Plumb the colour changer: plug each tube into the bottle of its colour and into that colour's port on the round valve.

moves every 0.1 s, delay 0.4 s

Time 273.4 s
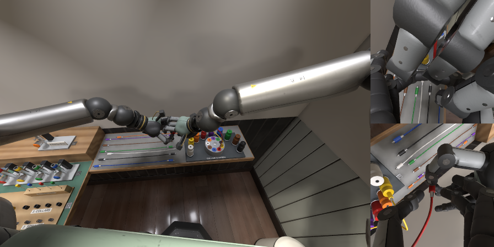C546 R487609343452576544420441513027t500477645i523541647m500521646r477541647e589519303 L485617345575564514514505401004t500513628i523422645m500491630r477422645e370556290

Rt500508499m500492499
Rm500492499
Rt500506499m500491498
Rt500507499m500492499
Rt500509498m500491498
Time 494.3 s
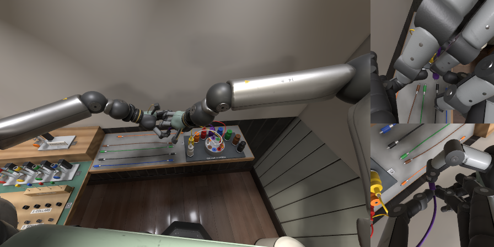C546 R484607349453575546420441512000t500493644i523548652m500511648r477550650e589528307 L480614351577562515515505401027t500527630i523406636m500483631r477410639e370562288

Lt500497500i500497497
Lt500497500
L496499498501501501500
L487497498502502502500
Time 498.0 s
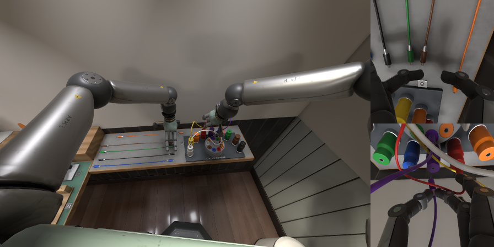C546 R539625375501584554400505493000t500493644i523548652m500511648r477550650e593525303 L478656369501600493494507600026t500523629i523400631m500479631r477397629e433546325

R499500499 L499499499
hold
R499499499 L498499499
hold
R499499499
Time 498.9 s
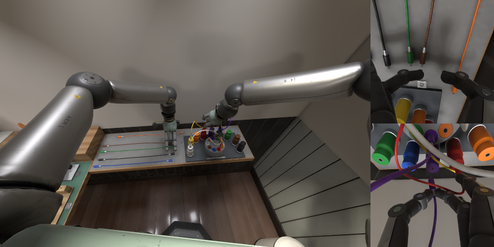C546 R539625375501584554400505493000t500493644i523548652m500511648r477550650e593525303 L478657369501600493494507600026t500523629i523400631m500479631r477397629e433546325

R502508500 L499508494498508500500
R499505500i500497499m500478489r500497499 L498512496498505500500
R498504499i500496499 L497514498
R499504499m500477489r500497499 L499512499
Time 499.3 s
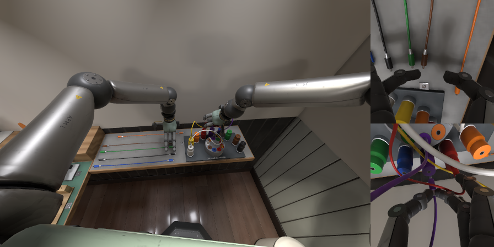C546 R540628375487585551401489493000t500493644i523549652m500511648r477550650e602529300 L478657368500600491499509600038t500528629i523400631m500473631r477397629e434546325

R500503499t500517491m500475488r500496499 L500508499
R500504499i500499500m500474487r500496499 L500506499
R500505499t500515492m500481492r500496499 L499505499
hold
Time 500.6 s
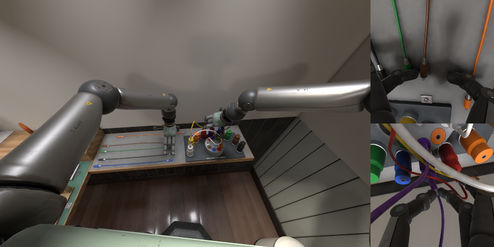C546 R539631376484585551401486493000t500499641i523551650m500516649r477539647e604533300 L477666367500599489505511599044t500532629i523400631m500470630r477397629e436552326

R499467496501495495500
R500465496501494494500
R499464496501493494500
R499465497502493495500 Lm500500499
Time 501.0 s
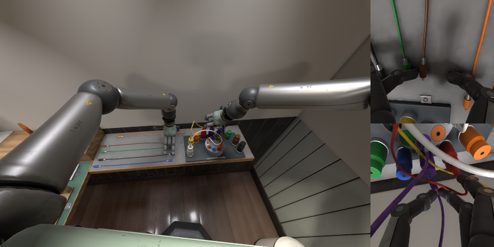C546 R539628375485585551401487493000t500500641i523550650m500516649r477538647e604530298 L477665367500599489505511599044t500532629i523400631m500470631r477397629e436552325

R499465495502494495500e496479492
R500466493501495495500e496479491
R500469492e497483493
R501483490e498491496
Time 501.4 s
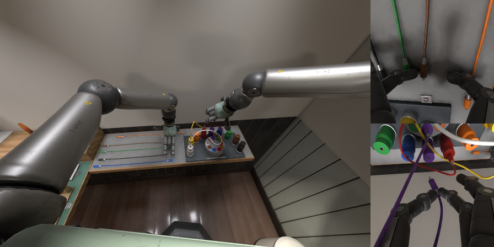C546 R539613374487585551402495483000t500500641i523549650m500517649r477538647e604521295 L477665367500599489505511599045t500532629i523400631m500470631r477397629e436552325

R500494495
L500501500
hold
hold
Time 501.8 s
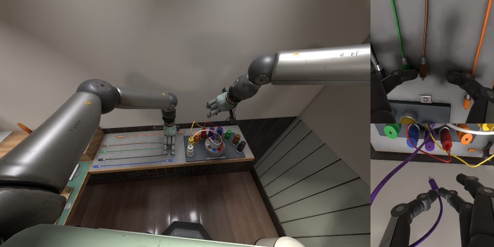C546 R539600372487584552403500476000t500500641i523549650m500517649r477538647e604513291 L477665367500599489505511599044t500531629i523399631m500470630r477397629e436552325

hold
hold
R499498498
hold
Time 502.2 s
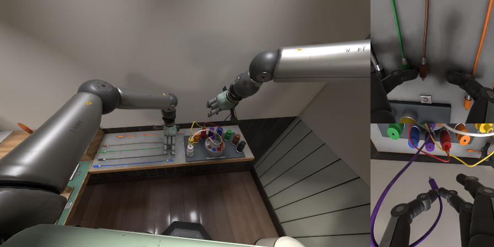C546 R539599371488585552403501476000t500500641i523549650m500517649r477538647e604512290 L477665367500599489505511599044t500531629i523399631m500470630r477397629e436552325

hold
hold
Ri500493500r500503500
hold
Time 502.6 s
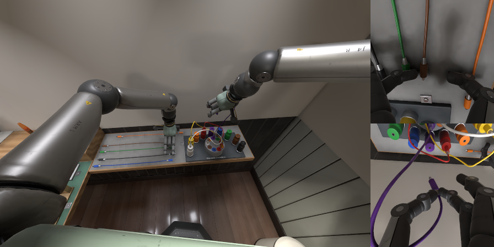C546 R539599371488585551403501476000t500500641i523549650m500517649r477538647e604512290 L477665367500599489505511599044t500531629i523399631m500470630r477397629e436552325

Ri500493499
Ri500495499
Ri500496499
Ri500496499
hold
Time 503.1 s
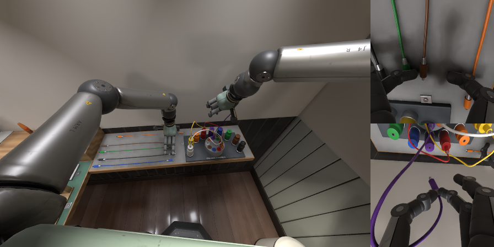C546 R539598371488585551403501476000t500500641i523545650m500517649r477539647e604512290 L477665367500599489505511599044t500531629i523399631m500470630r477397629e436552325

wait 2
Rt500495501i500496498m500487496
Rt500491502
Rt500488503i500496498
Rt500491502
Rt500498500m500491496
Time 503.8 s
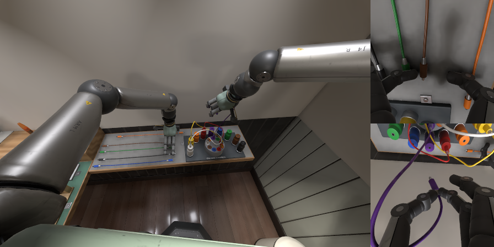C546 R539599371488585551403501476000t500500641i523537649m500517649r477540647e604512290 L477665367500599489505511599044t500531629i523399631m500470630r477397629e436552325

Rt500502499m500494497
hold
hold
hold
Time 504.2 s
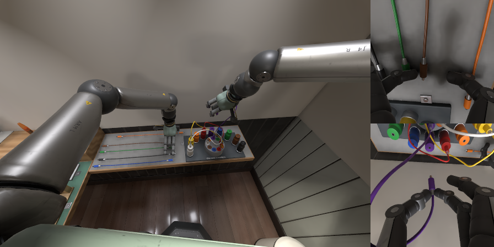C546 R539599371488585551403501476003t500488644i523533647m500509648r477540647e604512290 L477665367500599489505511599044t500531629i523399631m500470630r477397629e436552325

Rt500505501m500497498
Rt500508502m500496497
Rm500495496
Rt500509500m500492496
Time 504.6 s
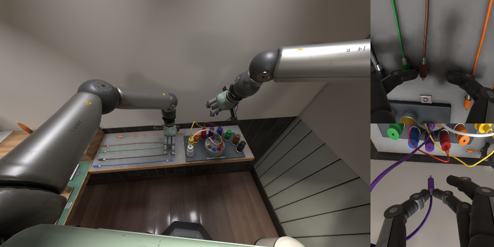C546 R539599371488585551403501476003t500487644i523532646m500508647r477540647e604512290 L477665367500599489505511599044t500531629i523399631m500470630r477397629e436552325

Rt500508498m500488495
Rt500507496m500489496
hold
hold
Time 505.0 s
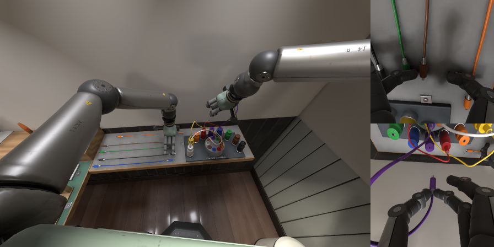C546 R539598371488585551403501476002t500490647i523532646m500510646r477540647e604512290 L477665367500599489505511599044t500531629i523399631m500470630r477397629e436552325

hold
hold
R499507505499499498500
R498516511497499496500
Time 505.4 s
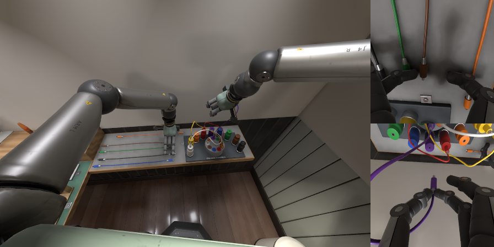C546 R539598371488585551403501476001t500491647i523532646m500510646r477540647e604512290 L477665367500599489505511599044t500531629i523399631m500470630r477397629e436552325

R498521514497499495500
R498523513497499495500
R499522507498499497500
R500521500
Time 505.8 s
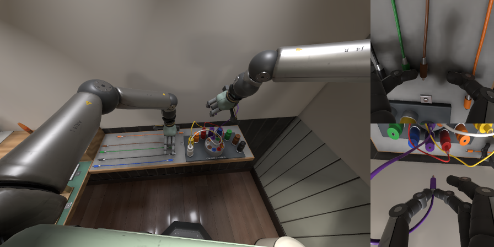C546 R539600372488585551403502475001t500491646i523532646m500510646r477540647e603513292 L477665367500599489505511599044t500531629i523399631m500470630r477397629e436552325

R501521497e496510507
R501520497e497510506
R500519496e501517507
R500518496e504522507
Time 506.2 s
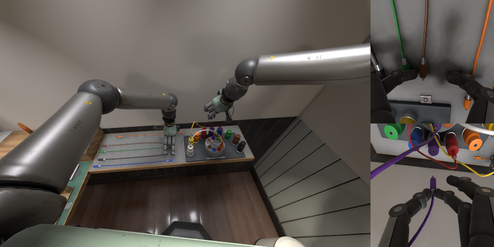C546 R539609376493588547404506474001t500491646i523532646m500510646r477540647e596517298 L477665367500599489505511599044t500531629i523399631m500470630r477397629e436552325

R501516497e503519506
R501514497
R500508497
hold
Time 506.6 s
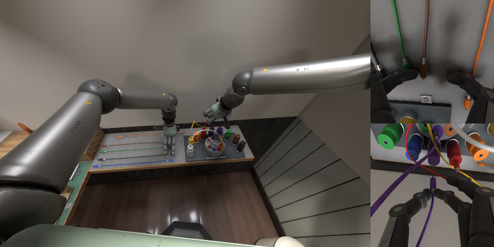C546 R539619376493588547404507473001t500491646i523532646m500510646r477540647e596522300 L477665367500599489505511599044t500531629i523399631m500470630r477397629e436552325

hold
R500502498502500501500
R500505498503500502500
R500506498502500502500
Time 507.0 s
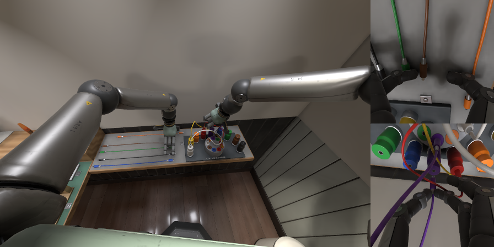C546 R539626375493588547404506473001t500491646i523532646m500510646r477540647e598528302 L477666367500599489505511599044t500531629i523399631m500470630r477397629e436552325

R500504499
R499503498
R499503499
R499503499
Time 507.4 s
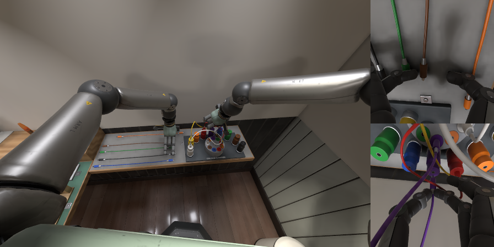C546 R539627375492587549404506474001t500491646i523532646m500510646r477540647e599529301 L477666367500599489505511599044t500532629i523399631m500470630r477397629e436552325

R500502499
R500503499
R500503499
R500503498t500499499m500496499
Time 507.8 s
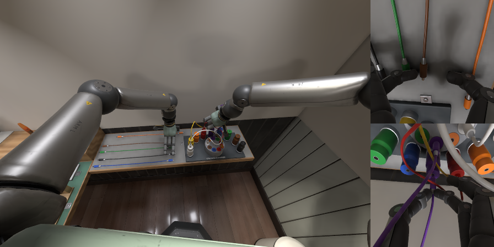C546 R539629375491587549404505474001t500491646i523532646m500510646r477540647e600530301 L477666367500599489505511599044t500532629i523399631m500470630r477397629e436552325

Rt500498497m500493498
Rt500498496m500491497
Rt500500496m500491497
Rt500504496m500491497
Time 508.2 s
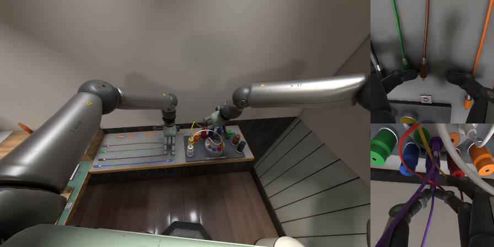C546 R539630375491586549404505474001t500491646i523532646m500510646r477540647e600531302 L477666367500599489505511599044t500532629i523399631m500470630r477397629e436552325

Rt500509498
hold
hold
hold
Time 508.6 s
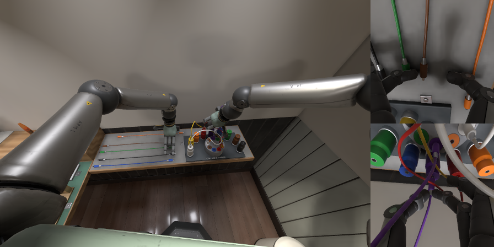C546 R539630375491587549404505474002t500486644i523532646m500506645r477540647e600531302 L477666367500599489505511599044t500532629i523399631m500470630r477397629e436552325

hold
hold
hold
R500502499
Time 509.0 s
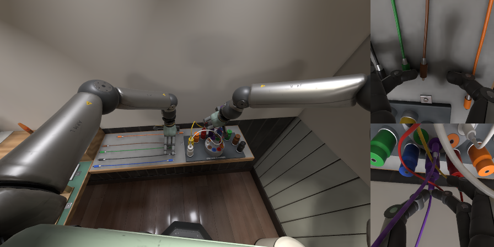C546 R539630375491587549404505474001t500487645i523532646m500506646r477541647e600531302 L477666367500599489505511599044t500532629i523399631m500470630r477397629e436552325

R500503499
R500504498m500499499
R500505498
hold
Rm500495498
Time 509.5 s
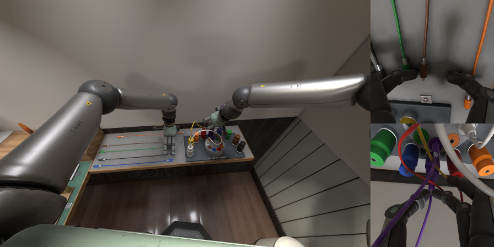C546 R539630375491586549404505474001t500488645i523532646m500507646r477541647e600531302 L477666367500599489505511599044t500532629i523399631m500470630r477397629e436552325

Rm500492497
Rm500490497
R501503498500500500500 L500498499
R501501498501500501500 L499490499
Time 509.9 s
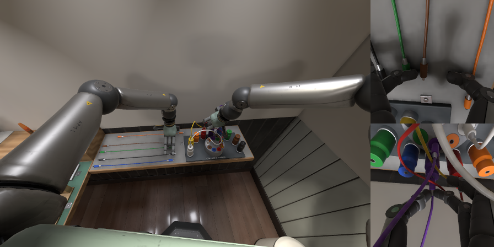C546 R539631375491586550404505474002t500490644i523532646m500509646r477541647e600532302 L477666367500599489505511599044t500532629i523399631m500470630r477397629e436552325

R502499498501500503500 L499483499501501501500
R502500498 L499493499
R501502499 L500506498500500500500
R500504499 L500511498
R500505499 L499509499
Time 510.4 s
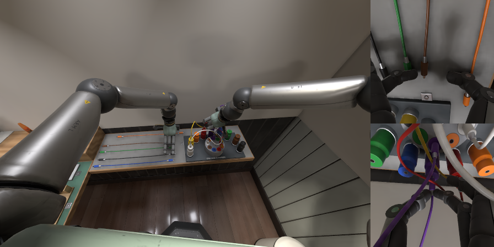C546 R539630375490586550404504474001t500490644i523532646m500509646r477541647e601532301 L477663367500599489506511599044t500532629i523399631m500470630r477397629e436551325

R500506498 L499505499
R501506498
R501506498
hold
